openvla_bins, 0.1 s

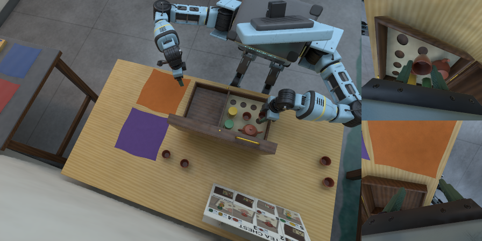R 1 -242 1261, 20 34 92, -10 -93 36, 87. L 422 -25 1168, -14 32 94, -17 92 -34, 46. Base. Camera 1222, -11 -35 -93

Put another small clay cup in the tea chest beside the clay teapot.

128 128 128 128 128 128 201 128 130 134 128 128 128 102 128 128 128
